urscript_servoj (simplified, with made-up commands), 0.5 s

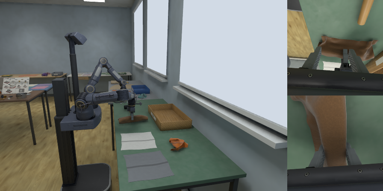R joints 15 74 55 93 -81 74 -110, 474 -24 47, 0 0 -100, 3 -100 0, 42. L joints 15 26 8 113 12 42 -105, 414 156 151, 1 -52 -85, 100 3 0, 61. Torso joints 595. Base. Camera 313 -1622 688, 17 95 -25, 99 -17 0
right: servoj([0.2582, 1.2959, 0.9661, 1.6249, -1.4105, 1.2993, -1.9218])
right: rq_move(158)
left: servoj([0.2595, 0.4575, 0.1425, 1.9761, 0.2037, 0.7321, -1.8339])
left: rq_move(115)
set_torso([0.595])
set_base([0.000, 0.000, 0.0000])

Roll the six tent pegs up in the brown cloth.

right: servoj([0.3009, 1.2311, 0.9870, 1.6588, -1.3715, 1.3201, -1.9558])
right: rq_move(169)
set_base([0.000, 0.000, -0.0001])
